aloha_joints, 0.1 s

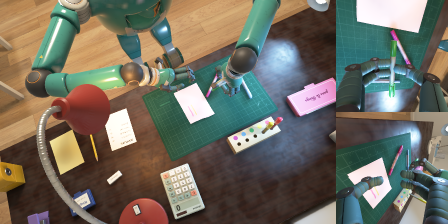R joints 108 66 -69 117 94 -40 -6, 505 25 832, 15 74 -66, 13 65 75, 32, tips 0 -26 129, 12 24 131, -12 24 130. L joints 125 56 -85 79 111 -94 55, 562 148 806, -22 -2 -97, -97 -10 22, 4, tips 0 12 129, 12 -9 130, -12 -9 130. Torso joints 294. Base. Camera 889 -132 1619, -37 5 -93, 41 90 -11
[2.179, 0.984, -1.475, 1.374, 1.935, -1.639, 0.962, 0.03, 0.000, 0.012, 0.129, 0.012, -0.009, 0.130, -0.012, -0.009, 0.130, 1.877, 1.158, -1.206, 2.036, 1.638, -0.705, -0.097, 0.26, 0.000, -0.026, 0.129, 0.012, 0.024, 0.131, -0.012, 0.024, 0.130, 0.294, 0.000, 0.000, 0.000]

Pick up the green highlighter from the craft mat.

[2.161, 1.007, -1.480, 1.360, 2.002, -1.584, 1.263, 0.00, 0.000, -0.004, 0.118, 0.012, 0.004, 0.122, -0.012, 0.005, 0.122, 1.868, 1.154, -1.211, 2.032, 1.633, -0.698, -0.100, 0.26, 0.000, -0.026, 0.129, 0.012, 0.025, 0.131, -0.012, 0.025, 0.131, 0.298, 0.000, 0.000, 0.000]
